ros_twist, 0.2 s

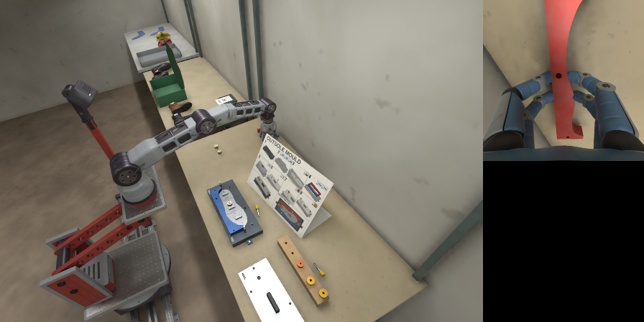R 1086 55 33, 0 0 -100, -97 25 0, 19, tips 18 -22 145, 18 13 146, -18 22 146, -18 -22 146. Base. Camera 529 -1001 1035, 23 68 -69, 90 -42 -11

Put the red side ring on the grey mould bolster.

twist: {linear: {x: -0.038, y: -0.037, z: 0.187}, angular: {x: -0.01, y: 0.01, z: -0.66}}
gripper: {position: 0.004}
thumb: {thumb_x: 0.000, thumb_y: 0.000, thumb_z: 0.000}
index: {index_x: 0.000, index_y: 0.000, index_z: 0.000}
middle: {middle_x: 0.000, middle_y: 0.000, middle_z: 0.000}
ring: {ring_x: 0.000, ring_y: 0.000, ring_z: 0.000}
cmd_vel: {linear: {x: 0.000, y: 0.000}, angular: {z: 0.00}}
